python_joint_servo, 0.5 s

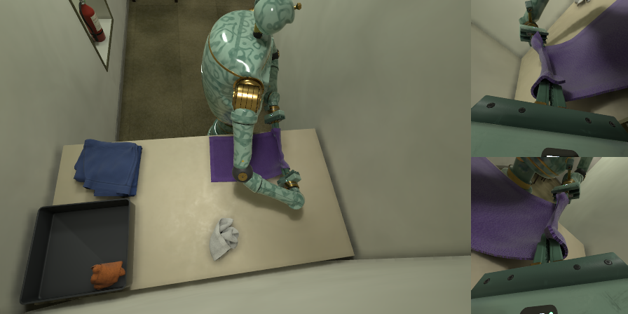R joints 7 41 -4 73 164 -140 -111, 308 -314 88, -26 93 -28, 49 37 79, 4. L joints 28 24 -87 108 -14 -19 -6, 259 -133 87, 27 -92 -27, -60 6 -80, 4. Torso joints 384. Base. Camera 20 -831 1186, 3 43 -90, 99 14 10
right.servo_j([0.131, 0.718, -0.064, 1.276, 2.862, -2.438, -1.937])
right.gripper.move(0.004)
left.servo_j([0.487, 0.423, -1.520, 1.893, -0.246, -0.323, -0.108])
left.gripper.move(0.004)
torso.move(0.384)
base.move(0.000, 0.000, 0.000)

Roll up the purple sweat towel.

right.servo_j([0.141, 0.691, -0.048, 1.267, 2.772, -2.428, -2.311])
right.gripper.move(0.002)
left.servo_j([0.600, 0.414, -1.638, 1.872, -0.324, -0.388, -0.251])
left.gripper.move(0.002)
